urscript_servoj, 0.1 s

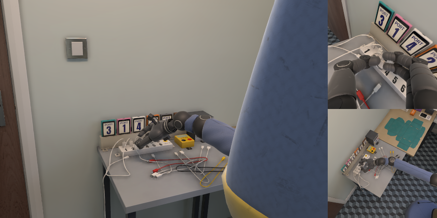R joints 11 9 13 83 -28 -35 79, 931 -387 77, 83 12 -55, 32 -90 29, 4, tips 0 -16 159, 15 9 159, -15 12 159. Torso joints 936. Base. Camera 48 349 602, 67 -67 -31, -70 -72 4
servoj([0.1847, 0.1504, 0.2353, 1.4428, -0.4834, -0.6187, 1.3716])
rq_move(248)
set_thumb([0.000, -0.016, 0.159])
set_index([0.015, 0.009, 0.159])
set_middle([-0.015, 0.012, 0.159])
set_torso([0.936])
set_base([0.000, 0.000, 0.0000])

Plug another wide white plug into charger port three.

servoj([0.2215, 0.0664, 0.4130, 1.2793, -0.5846, -0.2613, 1.2787])
rq_move(255)
set_thumb([0.000, -0.006, 0.153])
set_index([0.015, 0.004, 0.156])
set_middle([-0.015, 0.004, 0.156])
set_base([0.000, 0.000, -0.0008])
